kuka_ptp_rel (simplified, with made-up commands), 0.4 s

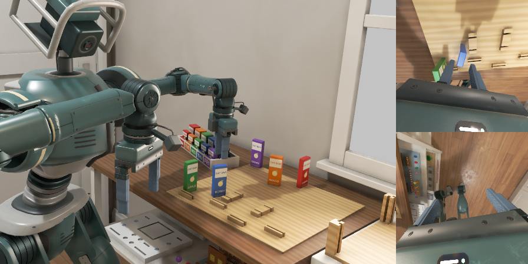R joints 112 54 -91 121 -71 98 -112, 364 -202 243, 0 0 -100, 0 -100 0, 110. L joints 77 85 -69 125 -87 97 87, 338 360 158, 0 0 -100, 73 -68 0, 35. Torso joints 397. Base. Camera 798 -958 647, -36 88 -29, 92 39 4

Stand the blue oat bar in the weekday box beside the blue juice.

L: PTP_REL {A1 -3.71, A2 0.71, A3 -2.33, A4 0.25, A5 -3.55, A6 -4.89, A7 -0.66}
